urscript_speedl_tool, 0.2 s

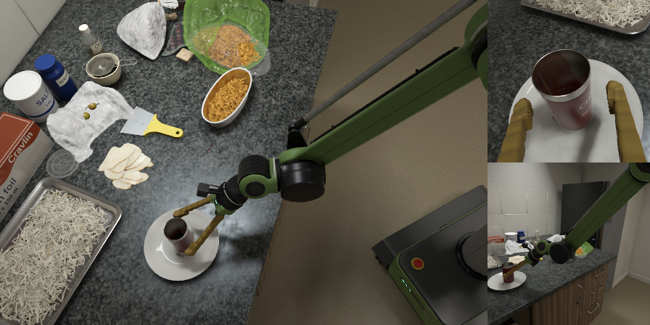R -220 953 342, -73 62 -27, -35 0 94, 90. Camera 1025, -6 87 49, 100 7 0

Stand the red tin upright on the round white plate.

speedl(in_tool([0.011, 0.000, -0.151, 0.00, 0.00, 0.00]), a=5)
rq_move(16)
